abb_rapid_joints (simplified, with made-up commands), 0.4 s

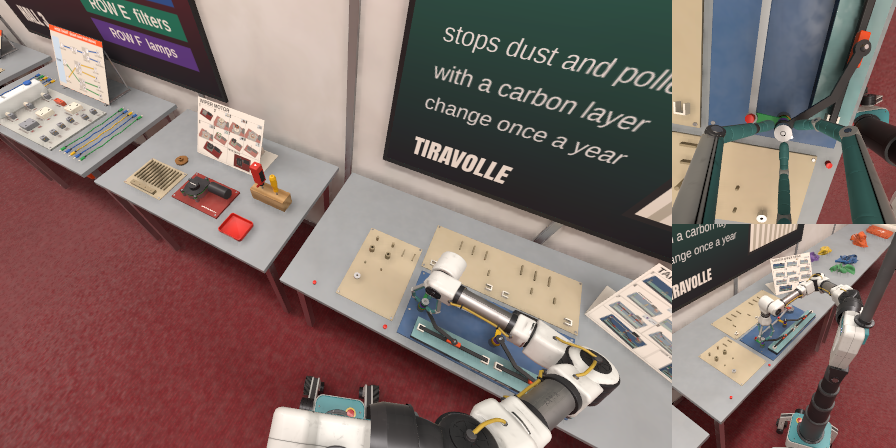R joints 57 61 -81 118 66 -81 -82, 468 -278 76, -1 0 -100, -77 63 1, 34, tips 0 -23 200, 20 12 199, -20 12 199. Torso joints 477. Base. Camera 47 -1 1180, 55 8 -83, 13 -99 -1
MoveAbsJ [56.8,60.6,-80.8,118.5,66.4,-80.5,-82.1], v10, fine, tool0;
g_MoveTo 33.6;
Set_thumb [0.0,-23.3,199.7];
Set_index [20.1,12.0,199.2];
Set_middle [-19.9,11.6,199.3];
Set_torso [477.4];
Set_base [0.0,0.0,0.0];

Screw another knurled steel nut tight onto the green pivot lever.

MoveAbsJ [60.8,60.9,-85.6,118.6,67.0,-78.6,-141.5], v50, fine, tool0;
g_MoveTo 33.5;
Set_thumb [0.0,-23.2,199.7];
Set_index [20.1,12.1,199.1];
Set_middle [-19.2,12.0,199.1];
